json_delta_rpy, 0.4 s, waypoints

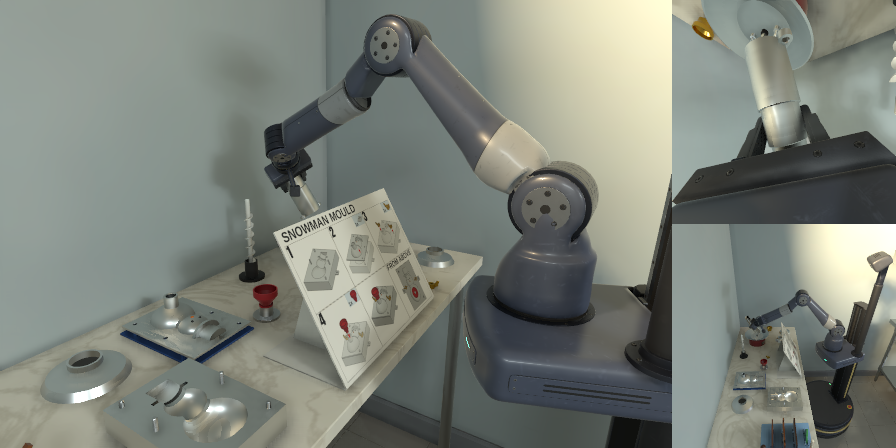R 606 -406 262, 13 -81 -57, 76 45 -47, 48. Base. Camera 256 715 504, 19 -94 -29, -98 -20 0

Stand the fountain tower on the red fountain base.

{"arm": {"position": {"x": -2.0, "y": -19.9, "z": -35.2}, "rotation": {"roll": 2.0, "pitch": -22.7, "yaw": -11.1}, "grip": 0.34}, "base": {"forward": -0.2, "left": 0.1, "turn_left": 0.0}}
